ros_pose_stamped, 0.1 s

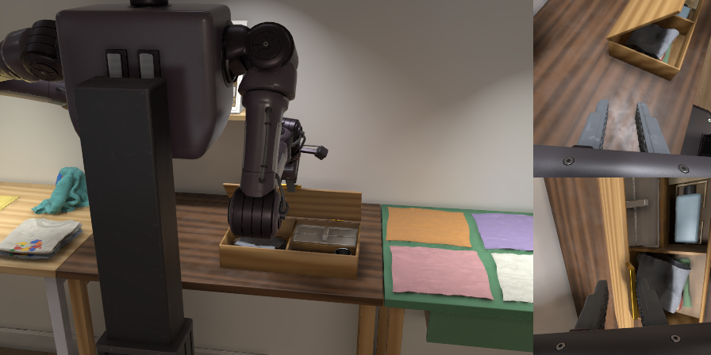R 410 -223 246, 54 -1 -84, -84 1 -54, 29. L 435 182 263, 22 -63 -74, -94 -33 0, 29. Base. Camera -1002 -407 814, 92 16 -36, 17 -98 -1
right_pose: {position: {x: 0.4098, y: -0.2232, z: 0.2459}, orientation: {x: -0.673, y: 0.684, z: -0.202, w: 0.196}}
right_gripper: {position: 0.0292}
left_pose: {position: {x: 0.4353, y: 0.1820, z: 0.2632}, orientation: {x: 0.763, y: -0.539, z: 0.293, w: 0.206}}
left_gripper: {position: 0.0287}
base: {forward: 0.0000, left: 0.0000, turn_left: 0.000}

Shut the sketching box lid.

right_pose: {position: {x: 0.3955, y: -0.2228, z: 0.2312}, orientation: {x: -0.668, y: 0.679, z: -0.217, w: 0.211}}
right_gripper: {position: 0.0291}
left_pose: {position: {x: 0.4352, y: 0.1819, z: 0.2633}, orientation: {x: 0.763, y: -0.538, z: 0.293, w: 0.206}}
base: {forward: 0.0001, left: 0.0000, turn_left: 0.000}
